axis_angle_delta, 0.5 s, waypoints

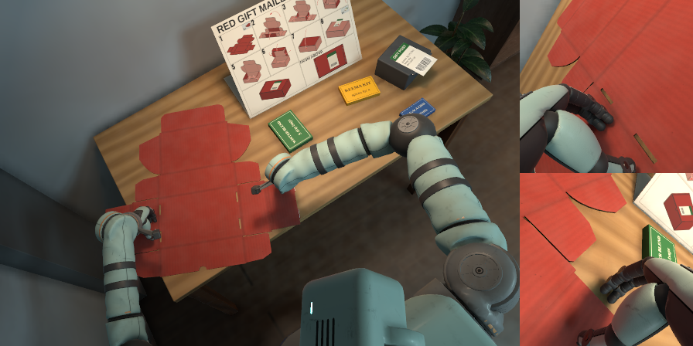R 543 -122 798, -18 8 -98, 90 -40 -20, 46, tips 13 11 105, 18 71 106, 4 68 105. L 630 252 801, -18 8 -98, -90 39 20, 44, tips 13 -11 104, 17 -67 105, 3 -67 105. Base. Camera 135 57 1811, 42 -13 -90, -52 -85 -12

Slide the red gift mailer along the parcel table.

right position: -0.6 -3.8 -0.5; rotation: 0.03 0.10 1.00 7.3; gripper: 4.4; thumb: 0.0 0.0 0.0; index: -0.1 -0.3 0.0; middle: 0.0 -0.1 0.0
left position: -5.7 -3.5 0.0; rotation: 0.04 0.05 1.00 8.5; gripper: 4.4; thumb: 0.0 0.0 0.0; index: 0.1 -0.2 0.0; middle: 0.0 -0.1 0.0
base: 0.0 0.0 0.0
